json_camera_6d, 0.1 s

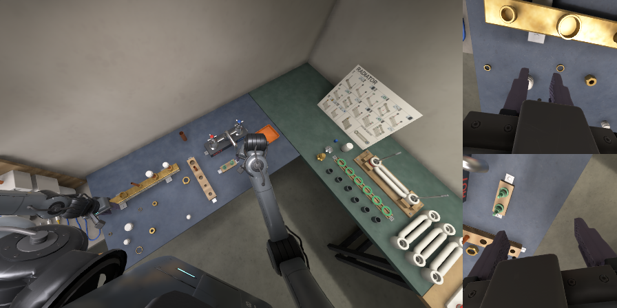R 82 39 751, 0 36 93, 93 35 -14, 94. L -573 266 770, 0 37 93, 84 -50 20, 32. Base. Head 22 69. Camera 945, 0 -36 -93
{"right": {"position": [0.082, 0.039, 0.751], "rotation": [0.374, -0.864, 0.337, 0.928, 0.348, -0.135], "gripper": 0.094}, "left": {"position": [-0.573, 0.266, 0.770], "rotation": [-0.536, -0.786, 0.308, 0.844, -0.498, 0.197], "gripper": 0.032}, "base": [0.000, 0.000, 0.000], "head": [0.382, 1.199]}

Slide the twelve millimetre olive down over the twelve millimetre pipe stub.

{"right": {"position": [0.082, 0.039, 0.750], "rotation": [0.373, -0.864, 0.337, 0.928, 0.348, -0.136], "gripper": 0.094}, "left": {"position": [-0.599, 0.321, 0.784], "rotation": [-0.536, -0.787, 0.306, 0.844, -0.498, 0.197], "gripper": 0.032}, "base": [0.000, 0.000, 0.000], "head": [0.384, 1.199]}
